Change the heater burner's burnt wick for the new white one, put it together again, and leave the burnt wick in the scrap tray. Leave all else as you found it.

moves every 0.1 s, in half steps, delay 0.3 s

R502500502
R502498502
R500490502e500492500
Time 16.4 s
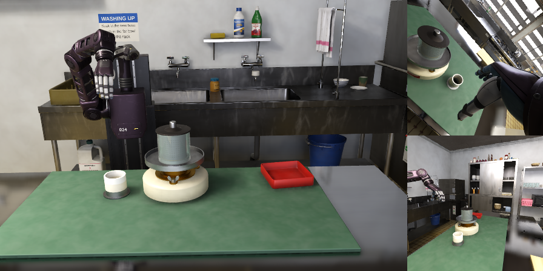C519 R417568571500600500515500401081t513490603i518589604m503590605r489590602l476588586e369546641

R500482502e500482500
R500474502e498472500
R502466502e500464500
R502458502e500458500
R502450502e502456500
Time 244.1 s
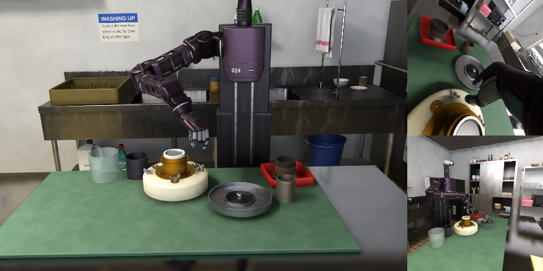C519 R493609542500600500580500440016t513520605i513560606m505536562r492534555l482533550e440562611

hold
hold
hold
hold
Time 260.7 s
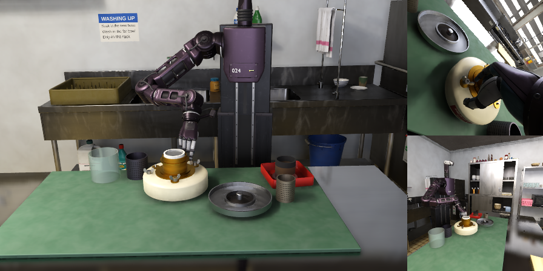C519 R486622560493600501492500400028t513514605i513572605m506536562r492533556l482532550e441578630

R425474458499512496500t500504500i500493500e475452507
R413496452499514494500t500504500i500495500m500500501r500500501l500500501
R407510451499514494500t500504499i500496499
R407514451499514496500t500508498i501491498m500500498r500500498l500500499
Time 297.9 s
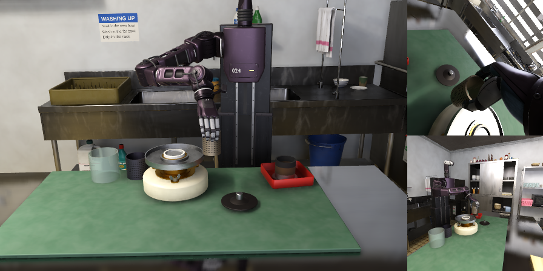C519 R502597536500600500520500402053t513507605i518572606m504573605r489568602l477569592e447556601

R407486526500508502500
R429500522500508500500
R456512515
R481512506
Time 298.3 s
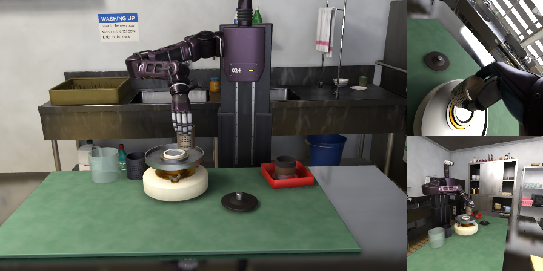C519 R481593542500600500514500401053t513507605i518572606m504573605r489568602l477569592e436552615

hold
hold
R502498502
hold
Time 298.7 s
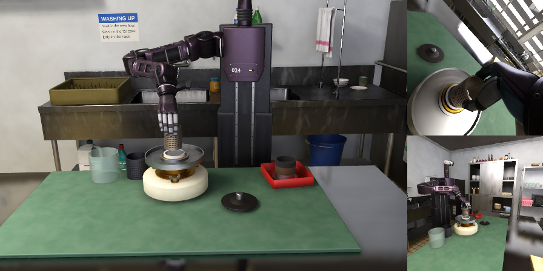C519 R472595544501600500511500401053t513507605i518572606m504573605r489568602l477569592e432550623

R502500500504500501500
R506506497511500502500
R506510497517500503500
R506508497516500501500
R504508497513500502500
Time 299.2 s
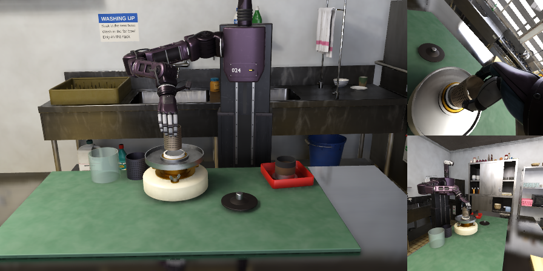C519 R472595544500600502511502401053t513507605i518572606m504573605r489568602l477569592e432550623

R504510499
R504510499
R503504495
R503500493498500500500
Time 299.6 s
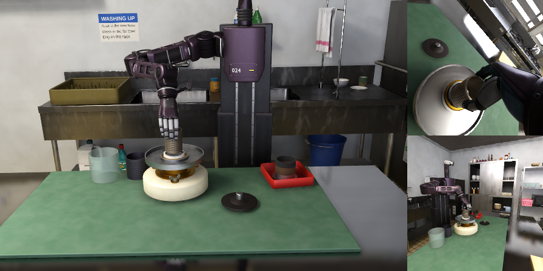C519 R473598544499599513511513401053t513507605i518572606m504573605r489568602l477569592e434551618

R502500498496500499500
R503502504492500500500
R502502510487500498500
R500502512485500499500
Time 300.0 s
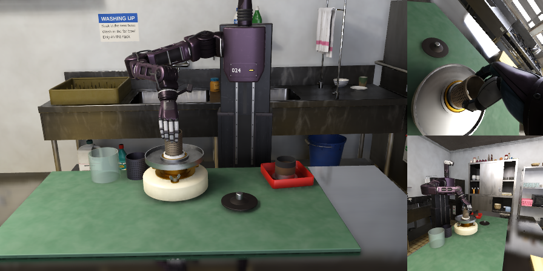C519 R473599542499599512511512401053t513507605i518572606m504573605r489568602l477569592e435551617

R500504512487500498500
R502502510492500500500
R502504508496500499500
hold
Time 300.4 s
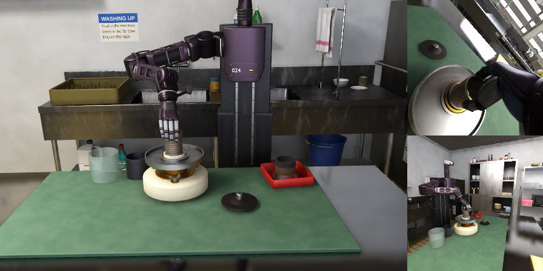C519 R473600544500600504511504401053t513507605i518572606m504573605r489568602l477569592e433552621

hold
hold
R502496502i498489499m499494500r501498500
R502486502
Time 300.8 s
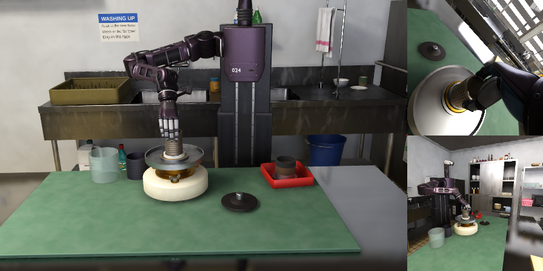C519 R473600545501600500511500401053t513507605i518572606m504573605r489568602l477569592e432552624

R502476502
R502474502
R502482502
hold
hold
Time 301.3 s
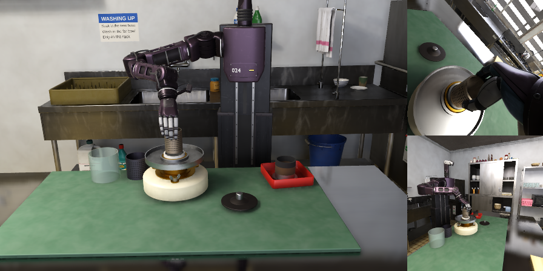C519 R473597545501600501511500401053t513507605i517572605m502573606r490568602l477569592e432551624

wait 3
R504498501
Rt499519497i500489499m501494499
R504498499
hold
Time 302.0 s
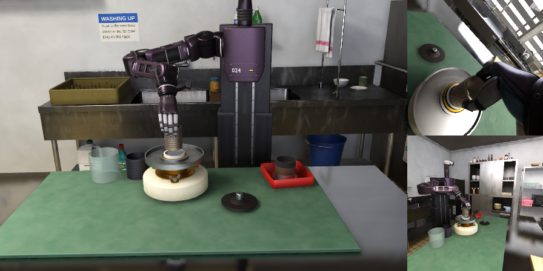C519 R473595545501600501511501401053t513507605i517572605m502573606r490568602l477569592e432551624

hold
R502498502
R502500500502500502500
R503504495509500504500
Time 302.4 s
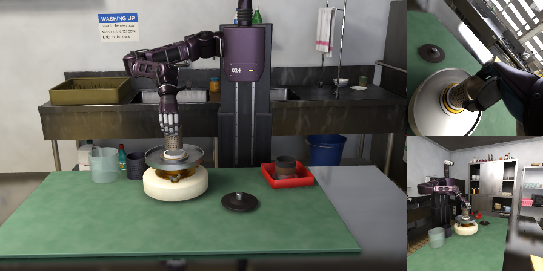C519 R473595545501600501511501401053t512507604i517572605m503573605r490568602l477569592e432551623

R504508491515500505500
R504510491517500505500
R505510493513500504500
R504510497
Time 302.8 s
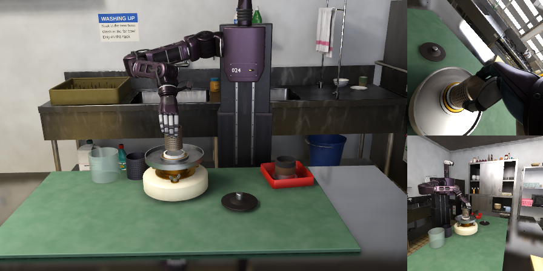C519 R473596544499600505511505401053t512507604i517572605m503573605r490568602l477569592e433551622

R502510500
R504506497
R503500495498500500500
R504498497496500499500t501519498
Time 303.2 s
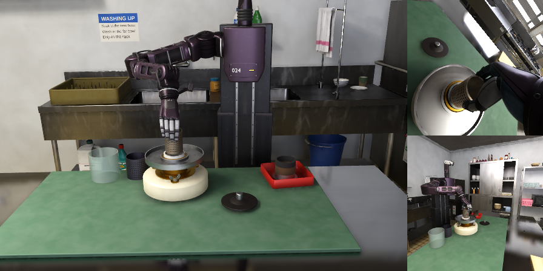C519 R473598543497599512511513401053t512507604i517572605m503573605r490568602l477569592e435551617

R500500502492500500500
R500502508487500498500
R500504512485500499500
R503504514485500499500
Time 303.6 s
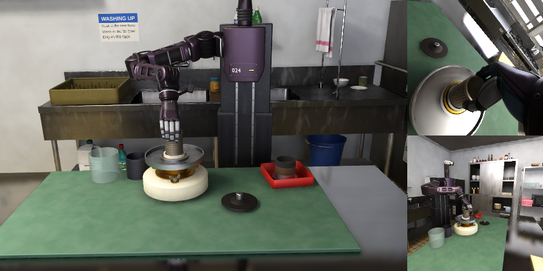C519 R474599542498599511511511401053t512507604i517572605m503573605r490568602l477569592e435552617

R502504510490500500500
R501502506
hold
R502500502
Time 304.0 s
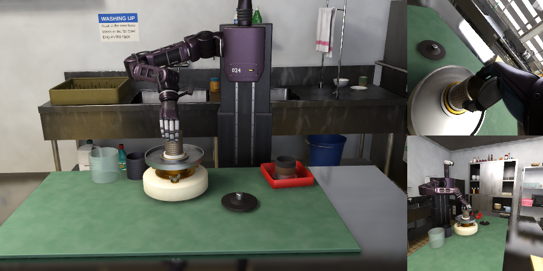C519 R473600544499600501511501401053t512507604i517572605m503573605r490568602l477569592e433553622

R502500502
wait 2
Rt501510500i500495500m500497500r500499500
Rt501500500i500499500m500499500r500499500
Rt500498500i500502500m500502500r500502500l500502500
Rt500496500i500504500m500505500r500505500
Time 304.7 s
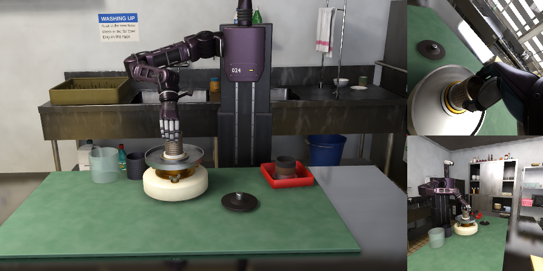C519 R473601544499600500511500401053t512507604i517572605m503573605r490568602l477569592e433553623

Rt499490500i500511500m500511500r500515500l500512498
Rt500486499i500512500m500513500r500518500l500515495
Rt500490499i500508500m500509499
Ri500504500m500504500l499507497
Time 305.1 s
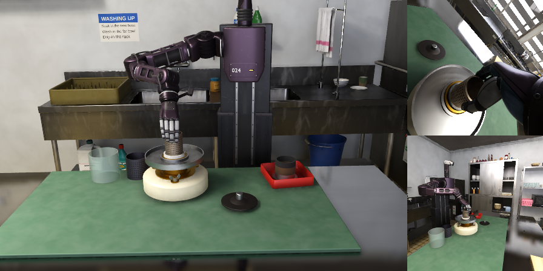C519 R473600544499600500511500401060t513503604i517575605m503576606r490571602l477571592e433553623

Rl499502499
hold
Rt500501501
hold
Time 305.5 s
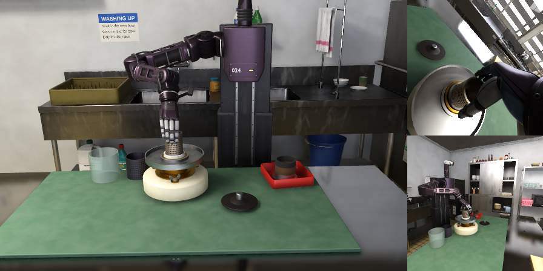C519 R473600544499600500511500401081t512492604i517587605m503587605r490587602l477586587e433553623

hold
Rt500499500i500503499
Rt500494498i500509496m500504498r500502499
Rt499485493i500514493m500512494r500508496l500504497
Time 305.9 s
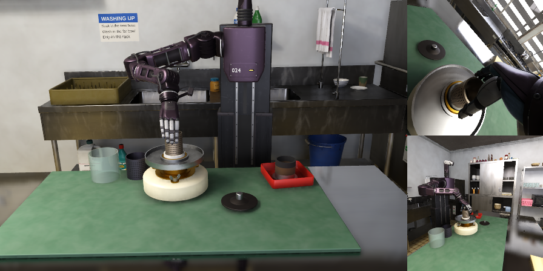C519 R473600544499600500511500401081t512492604i517585605m503587606r490587602l476586587e433553623

Rt500481488i500519488m500516490r500517491l499509494
Rt500483488i500518488m501516490r500518489l498516487
Rt500489490i500512490m501512491l498515487
Rt500495495i500507494m500509494r500509493l499510489
Rl499505494
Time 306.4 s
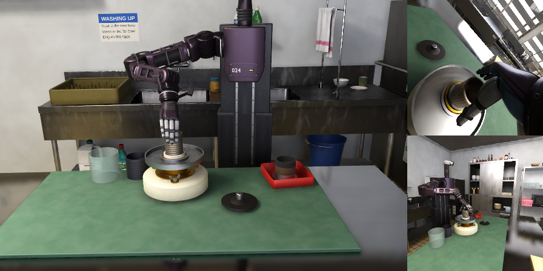C519 R473600544499600500511500401081t512479599i517597601m503597600r490595599l476589585e433553623

Rl500502497
R500486502
R499464504
R484452513500504500500t500506506i500486510m500488509r500488509l502489510
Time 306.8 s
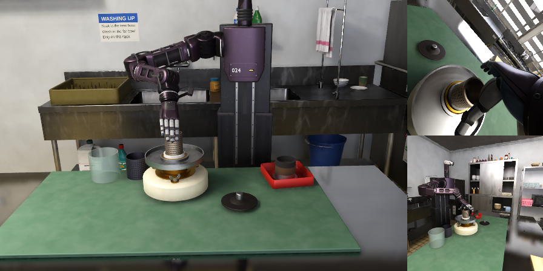C519 R473600544499600500511500401081t512469589i517610590m503610591r490610589l475603572e433553623

R459454530500510498500t500511509
R438478547500514498500t500511508i500486509m500487509r500488509l501495505
R423512556500514500500t500508505m500494504r500495503l500498501
R419536556502514500500t500505503m500496503r500496503
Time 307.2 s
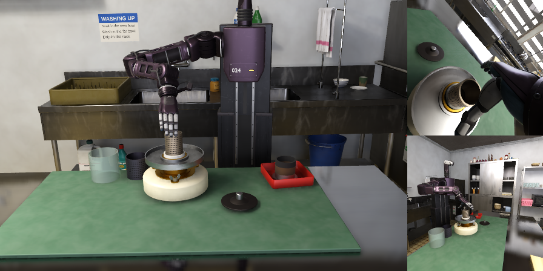C519 R472595545498600500510500400081t512470590i517608592m503609593r490609589l475602574e432551624

R418546559502516500500t500504502
R420546558500516500500t501499499i500498501m500498500
R418546559500516500500t500494497i501500500m500499500
R428552551500514500500t500501500
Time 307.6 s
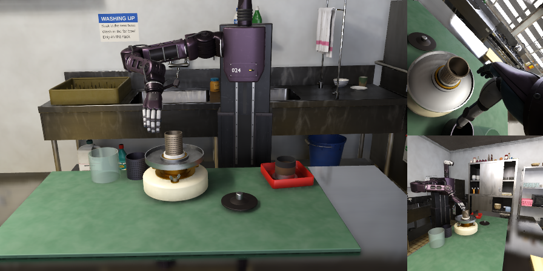C519 R457596556499600500500500400081t512481599i517595601m503597602r490597598l477592583e427546639

R450566534500510500500t500505502i500499501m500498501
R473572519500506500500t500502501i500501500m500501500
R491566506t500501500i500499500m500499500
R500544502i500501499m500501499l499501499
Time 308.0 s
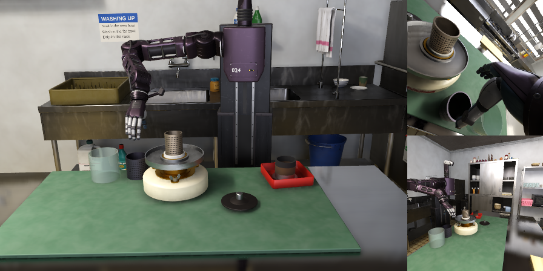C519 R440606567500600500489500401081t512479598i518594601m503595602r490596599l478590584e425542652

R504520499t500501501
Ri500501500m500501500
hold
hold
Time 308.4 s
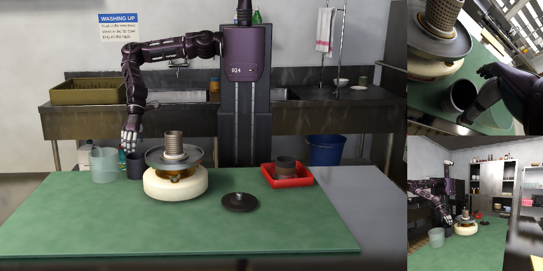C519 R436619570500600500486500401081t512484600i518594601m503594602r490596599l477590584e425545651

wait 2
R502518500
R500538498
R500548498
R502544500
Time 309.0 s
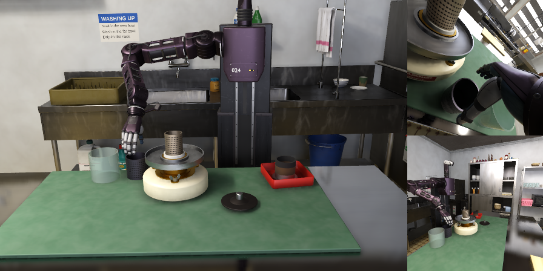C519 R436619570500600500486500401081t512484601i518595601m503595602r490596599l477589585e425545651

R504526499
hold
hold
Rt500504502i500495503m500495503r500494503l499496502
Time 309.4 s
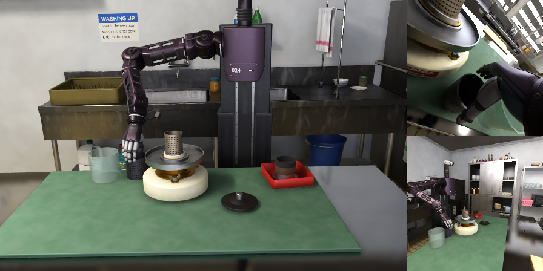C519 R436628569500600500486500401081t512484601i518595601m503595602r490596599l477589585e426549648

Rt500506503l499495503
Rt500506503i500493503m500495503r500494502l499495503
Rt500506502i500494502m500494501r500495501l500495503
Rt500505501i500495501m500494500r500495500l500495502
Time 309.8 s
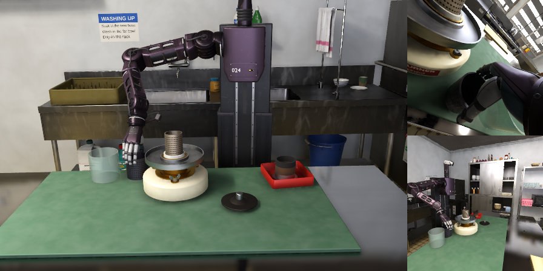C519 R436629569500600500486500401081t512485601i518593603m503593604r490593601l477586587e426550648

Rt500503501i500502499r500495500
Rt500498499m500495500r500496500l500497501
Rm500495500r500495500l500491501
Rt500512502i500491502m500498500r500495500l500502499
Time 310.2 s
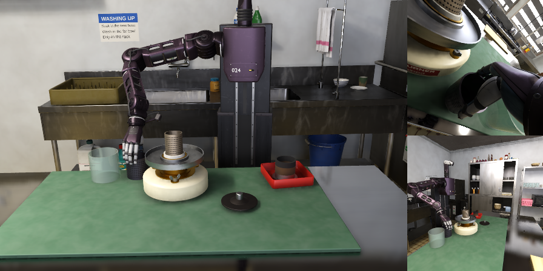C519 R436629569500600500486500401081t513492604i518586605m503586605r490586602l477579590e426550648

Rt500523503i499486503m500498500
Rt500531503i499483503m500496501
Rt500526502m500493501r500496501
R502500500t500525501i500486502m500490501r500494501l500500501
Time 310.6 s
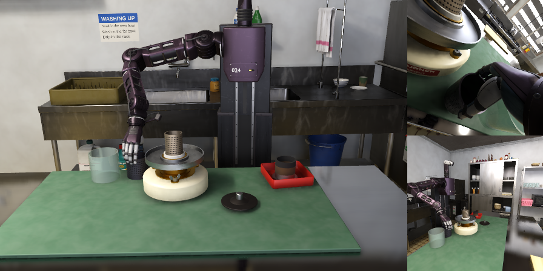C519 R436629569500600500486500401079t513493604i518585605m503584605r490581602l477575591e426550648

Rr500494501
Rr500495500
hold
hold
hold
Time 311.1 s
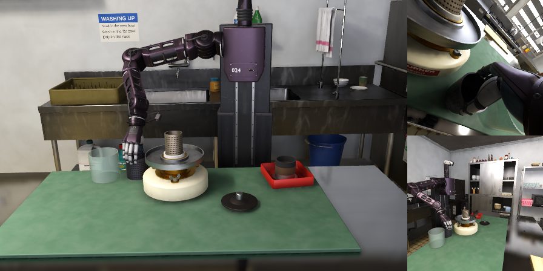C519 R436629569500600500486500401076t513496605i518584605m503585605r489582602l477580590e426550648

R502502500
hold
Rt499525501m501491500r501494501
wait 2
R502478500
R502454500
R502428500r500495500
R502414502
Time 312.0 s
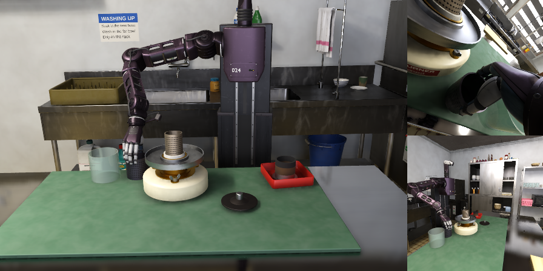C519 R436629569500600500486500401076t513496604i518583605m503584605r490581602l477578591e426550648

R502408502
R502406500
R502408500
R502408500
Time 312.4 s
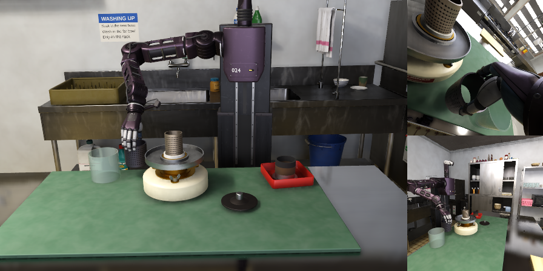C519 R436614569500600500486500401076t513496604i518583605m503584605r490581602l477578591e425544652

R506410497
R513410493
R531420482500494500500
R550432466500490500500
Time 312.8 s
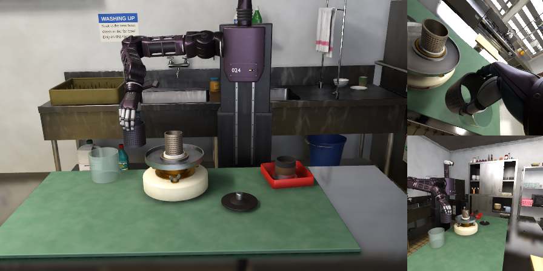C519 R436595569500600500486500401076t513496604i518583605m503584605r490581602l477578591e425538656

R570454452502486500500e500520435
R585470443502484500500e504520418
R590480440500484500500
R590484440498484500500
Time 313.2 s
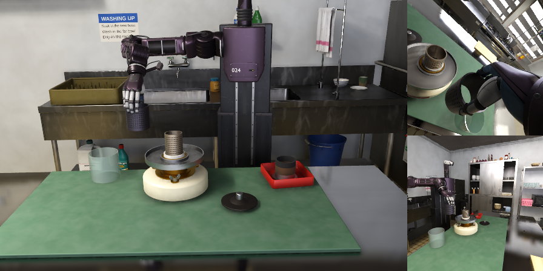C519 R443579564500600500491500400076t513496604i518583605m503584605r490581602l477578591e425537653

R591486442498484500500
R587488444500484500500
R567500458500488500500
R544512473500492500500
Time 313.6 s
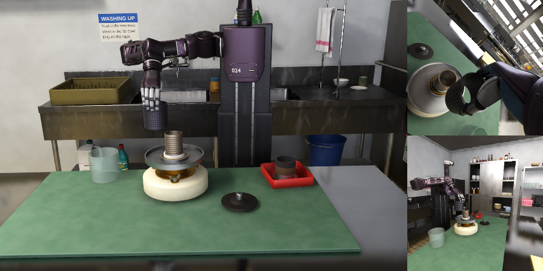C519 R461575552500600500503500400076t513496604i518583605m503584605r490581602l477578591e427542635

R520512490t498524501i499487502r501494501
R508504498
hold
hold
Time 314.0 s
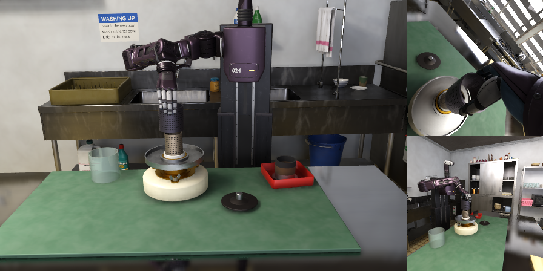C519 R473576544500600501510501401076t513496604i518583605m503584605r490581602l477578591e432545621

hold
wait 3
R503508504498500500500
R503524506498500498500t500524501r501495501
R503542506
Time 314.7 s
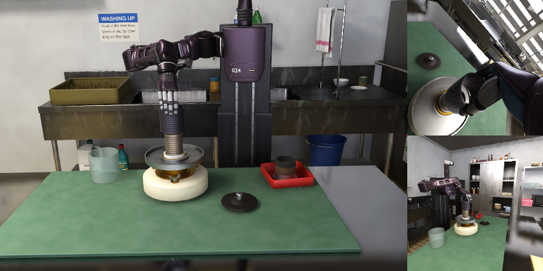C519 R474577544500600501510501401076t512496604i518583605m503584605r490581602l477578591e432546620

R503552504
R502558502
R502558502
R502550502
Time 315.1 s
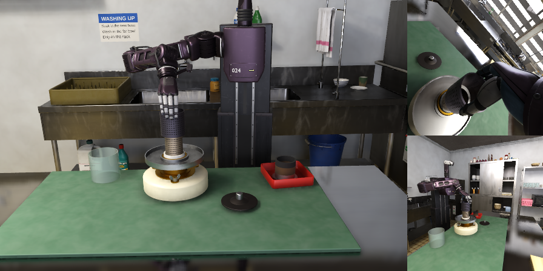C519 R474581544501600500511500401076t512496604i518583605m503584605r490582603l477578591e432548622

R502540502t501524501i498487501r500496500
R502528502
R502522502
R502512502
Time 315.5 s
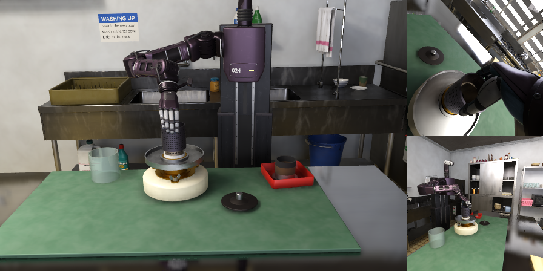C519 R474593544501600500510500401076t512496604i518583605m503584605r490582603l477578591e432552623

hold
hold
hold
Rt500512501i500494501m500496500r500498500l500501500
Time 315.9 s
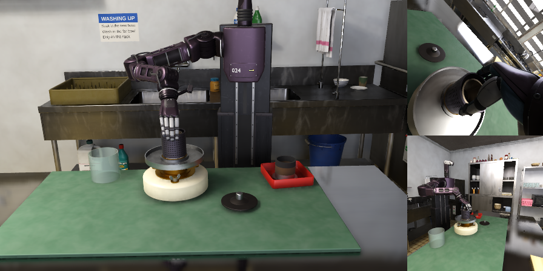C519 R474598544501600500511500401075t513496604i517583605m503584605r490581602l477578591e433554623

Rt500499500i500499500m500499500r500499500l500501500
Rt500498500i500502500m500502500r500502500l500502499
Rt500496500i500504500m500504500r500504500l500503499
Rt500493498i500510497m500511497r500512498l499511494
Rt499485493i500514494m500514494r500515495l500515491
Rt500489494i500510494m500510495r500512495l500512493
Rt500494496r500507496
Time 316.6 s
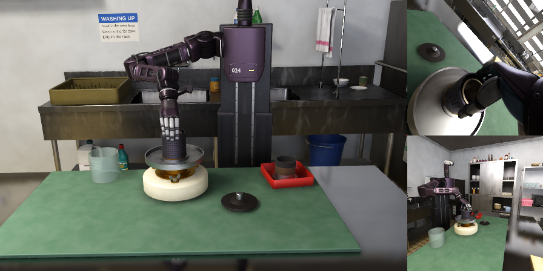C519 R474598544501600500511500401081t513491604i517587605m503587605r490584602l477579590e433554623

Ri500501499
Rm501500500l499504497
Rt501500500
Rt499500500l499503498
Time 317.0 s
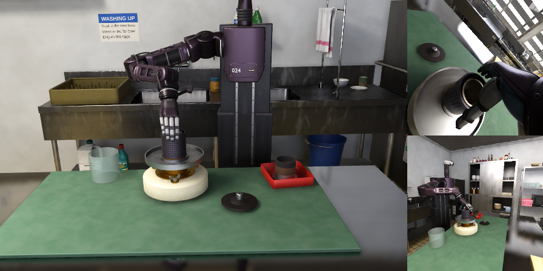C519 R474598544501600500510500401081t513480598i517598599m503599600r489598597l477592583e433554623

Rt499500500
Rt499500500
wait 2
R502500502500500502500
R502502502t500504502i500494503m500495503r500496503l500496503
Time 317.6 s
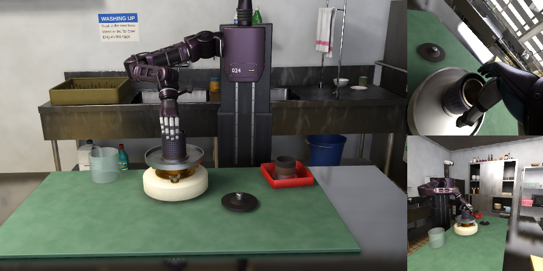C519 R474598544501600500510500401081t512481598i517598599m504599600r489599597l476596580e433554623

R502502502
Rt500504502i500494503m500495503r500495503l500494505
Ri500496503m500495503r500494503l500493505
Rm500495502r500494503
Rt500502501i500496502m500494502r500495502
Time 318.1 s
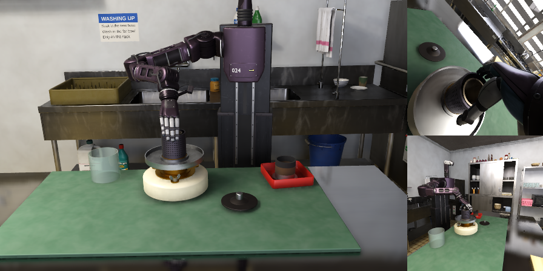C519 R474599544500600500511500401081t512484600i517593602m504595603r489596599l477591584e433554623

Rt500503502i500495502m500495501r500495501l500496502
Rt500504502m500496500r500495500l500495502
Rt501504502i500501500m500495500r500495500l500495502
Rt501505502m500495500r500495500l500495502
